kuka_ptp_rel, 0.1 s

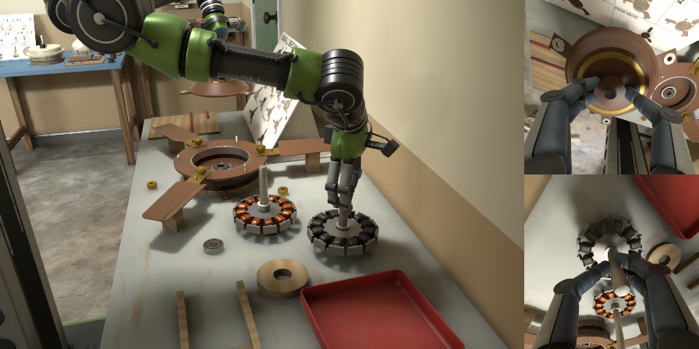R joints 15 23 55 33 -64 107, 609 -321 104, -7 -8 -99, -69 -72 10, 3, tips 0 -9 144, 12 11 146, -12 10 145. L joints 13 1 103 39 -102 97, 471 250 217, -1 4 -100, 20 -98 -4, 33, tips 0 25 145, 12 -24 147, -12 -25 146. Torso joints 833. Base. Camera 312 -995 526, 19 87 -45, 97 -23 -4

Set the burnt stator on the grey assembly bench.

R: GRIP(0.0)
L: GRIP(17.9)
